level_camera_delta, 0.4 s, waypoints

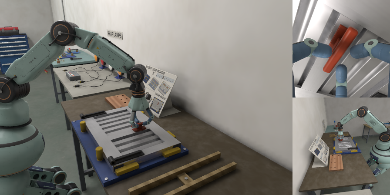R -39 499 910, 1 100 -1, 49 -1 -87, 29, tips 0 -23 132, 19 11 132, -19 12 132. Base. Camera 1347, -1 37 93, 100 1 0

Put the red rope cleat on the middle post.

R474429492500500500525t500488505i512507506m488507506 B500500500
